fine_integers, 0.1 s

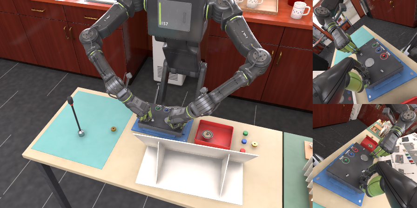R 485 -30 864, -7 0 -100, 0 100 0, 7, tips 16 35 124, 24 57 126, 7 57 125, -10 43 56, -22 42 51. L 485 140 864, -7 0 -100, -1 100 0, 7, tips 15 -36 124, 23 -58 125, 6 -58 125, -10 -43 56, -22 -42 51. Base. Camera 1280 328 1789, -68 -25 -69, -32 95 -2
48504,-2978,86440,35,-30677,-32,668,1567,3546,12380,2374,5700,12563,656,5727,12494,-977,4318,5596,-2174,4213,5082,48464,13962,86361,122,-30762,23,669,1495,-3635,12387,2289,-5796,12540,590,-5812,12482,-1009,-4320,5552,-2186,-4170,5077,0,0,0

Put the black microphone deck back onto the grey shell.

48579,-3034,86243,32,-30675,-27,0,1567,4046,12280,2274,5400,12463,656,5527,12394,-1001,4263,5580,-2102,4136,5147,48489,13980,86172,130,-30757,19,0,1495,-4135,12187,2289,-5496,12440,590,-5612,12382,-1023,-4351,5532,-2145,-4169,5076,-15,-6,0
